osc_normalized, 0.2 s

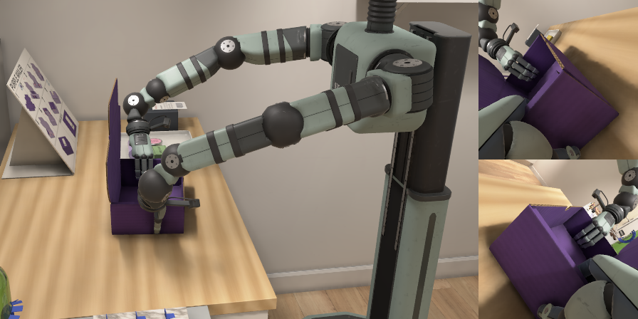R 600 -144 832, -1 10 -99, -4 99 10, 4, tips 13 28 104, 18 45 105, 4 44 105, -10 42 102. L 597 101 818, 2 -14 -99, -2 99 -14, 7, tips 14 -26 104, 18 -44 104, 4 -47 104, -10 -51 102. Base. Camera 691 1383 1530, -20 -90 -39, -98 20 3

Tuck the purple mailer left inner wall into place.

[0.000, 0.000, 0.000, 0.000, 0.000, 0.000, 1.00, 0.000, 0.000, 0.000, 0.000, 0.000, 0.000, 0.000, 0.000, 0.000, 0.000, 0.000, 0.000, 0.000, 0.000, 0.000, 0.000, 0.000, 0.000, 1.00, 0.000, 0.000, 0.000, 0.000, 0.000, 0.000, 0.000, -0.007, 0.003, 0.000, 0.000, 0.000, 0.000, 0.000, 0.000]
